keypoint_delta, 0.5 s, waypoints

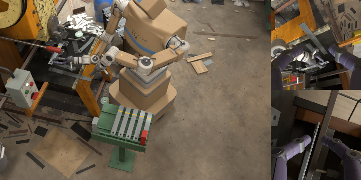R -532 1623 1339, -100 -1 -9, 3 -96 -26, 16, tips 0 -17 146, 0 16 147. L -200 1479 1133, -41 88 23, -63 -9 -77, 45, tips 0 31 146, 0 -31 146. Base. Camera 1655, 4 83 56, 100 -5 0

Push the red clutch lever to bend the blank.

R559439481498482488508478476i500500500 L500500500497499496503500503i500500500
